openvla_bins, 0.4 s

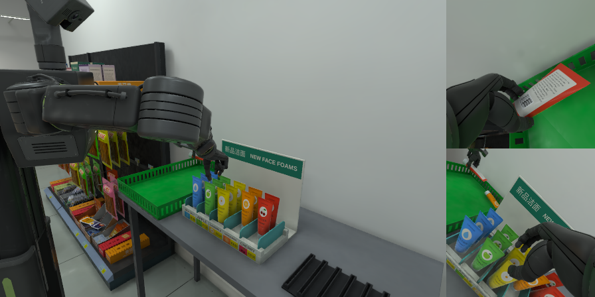R -31 88 820, 0 92 39, 57 -32 76, 32, tips 12 17 104, 20 61 105, 5 62 105, -8 34 55, -18 33 50. L -153 42 1390, -12 95 28, -38 22 -90, 33, tips 12 -16 105, 20 -62 106, 5 -61 105, -8 -34 49, -18 -33 44. Base. Camera 535, 1 -96 -28

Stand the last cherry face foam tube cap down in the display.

88 95 143 163 80 119 102 128 128 128 128 128 128 128 128 128 128 128 128 128 128 128 118 123 60 89 162 113 56 128 128 128 128 128 128 128 128 128 128 127 127 128 127 127 128 128 128
